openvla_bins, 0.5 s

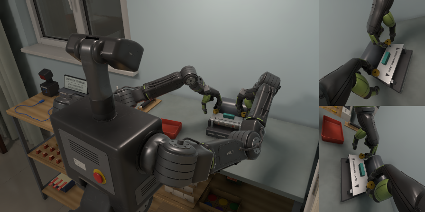R 369 34 1259, 7 85 51, -38 -46 81, 18, tips 14 30 124, 24 62 125, 6 63 125, -10 43 56, -22 42 51. L 236 16 1325, 7 85 52, -89 29 -36, 45, tips 15 -18 125, 24 -80 126, 7 -76 125, -10 -40 66, -21 -39 59. Base. Camera 814, -6 -86 -51

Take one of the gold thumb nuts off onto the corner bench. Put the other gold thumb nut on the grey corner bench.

128 128 128 128 128 128 7 128 128 128 128 128 128 128 128 128 128 128 128 128 128 128 148 132 117 128 128 128 110 128 128 128 128 128 128 128 127 128 128 128 128 128 128 128 128 128 128
